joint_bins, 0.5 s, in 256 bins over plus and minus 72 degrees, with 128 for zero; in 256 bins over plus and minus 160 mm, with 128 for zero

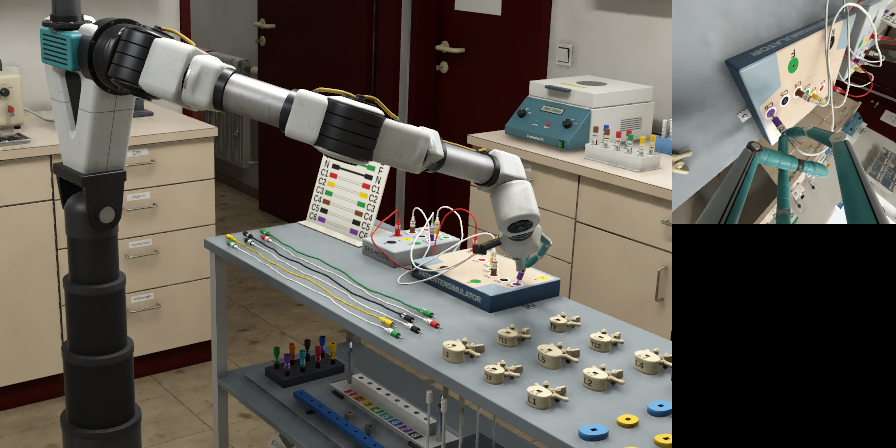R joints 66 63 -84 62 138 -37 -69, 718 -485 85, 65 45 -61, 51 35 79, 33, tips 0 53 154, 7 6 199, -5 2 197. Torso joints 483. Base. Camera -838 -1829 763, 60 75 -28, 79 -62 2

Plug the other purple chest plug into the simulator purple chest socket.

128 131 126 135 127 132 131 27 128 128 128 128 128 128 128 128 128 128 128 128 128
